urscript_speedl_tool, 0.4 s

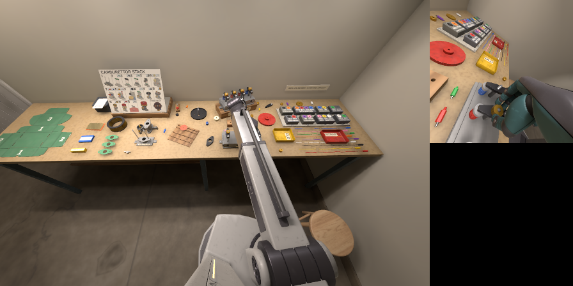R 219 705 595, -1 100 1, 97 1 -26, 16, tips 16 31 122, 24 63 123, 6 62 123, -8 28 64, -17 31 56. Base. Camera 1678, 0 82 58, 100 0 0

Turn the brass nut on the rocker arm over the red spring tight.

speedl(in_tool([0.000, 0.001, -0.001, 0.00, -0.01, 0.74]), a=5)
rq_move(250)
set_thumb([0.000, 0.000, 0.000])
set_index([0.000, 0.000, 0.000])
set_middle([0.000, 0.000, 0.000])
set_ring([0.000, 0.000, 0.000])
set_little([0.000, 0.000, 0.000])
set_base([0.000, 0.000, 0.000])
